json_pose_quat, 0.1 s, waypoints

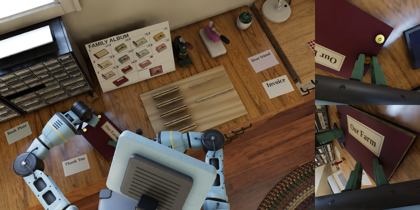R 453 171 50, 24 75 -61, -18 -58 -79, 24. L 569 284 41, 0 0 -100, 53 85 0, 15. Base. Camera 178 -44 1435, 32 -1 -95, -3 -100 0
{"right": {"position": [0.453, 0.171, 0.050], "rotation": [0.435, -0.887, 0.137, -0.070], "gripper": 0.024}, "left": {"position": [0.569, 0.284, 0.041], "rotation": [0.000, -0.275, -0.962, 0.001], "gripper": 0.015}, "base": [0.000, 0.000, 0.000]}

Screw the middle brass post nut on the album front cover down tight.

{"right": {"position": [0.453, 0.170, 0.044], "rotation": [0.430, -0.889, 0.138, -0.070], "gripper": 0.026}, "left": {"position": [0.569, 0.284, 0.042], "rotation": [0.004, 0.104, -0.995, 0.001], "gripper": 0.023}}
